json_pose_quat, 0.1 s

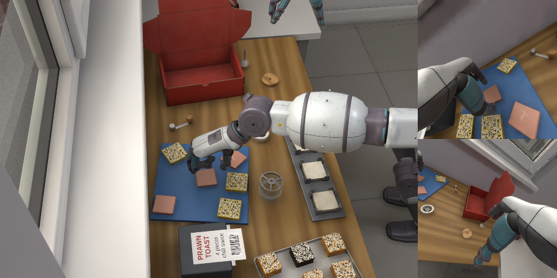R 686 106 250, 0 0 -100, 100 0 0, 119, tips 21 -14 152, 30 130 154, 6 130 155. L 896 563 64, 2 0 -100, -96 -28 -2, 41, tips 22 -16 153, 22 -101 155, 9 -54 92. Base. Camera 767 1375 1182, 10 -63 -77, -99 -14 -1
{"right": {"position": [0.686, 0.106, 0.250], "rotation": [0.000, 0.707, 0.707, 0.000], "gripper": 0.119, "thumb": [0.021, -0.014, 0.152], "index": [0.030, 0.130, 0.154], "middle": [0.006, 0.130, 0.155]}, "left": {"position": [0.896, 0.563, 0.064], "rotation": [0.005, -0.799, 0.601, -0.010], "gripper": 0.041, "thumb": [0.022, -0.016, 0.153], "index": [0.022, -0.101, 0.155], "middle": [0.009, -0.054, 0.092]}, "base": [0.000, 0.000, 0.000]}

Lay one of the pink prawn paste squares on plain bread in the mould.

{"right": {"position": [0.685, 0.106, 0.250]}, "left": {"position": [0.901, 0.567, 0.059], "rotation": [0.013, -0.798, 0.602, -0.011]}}
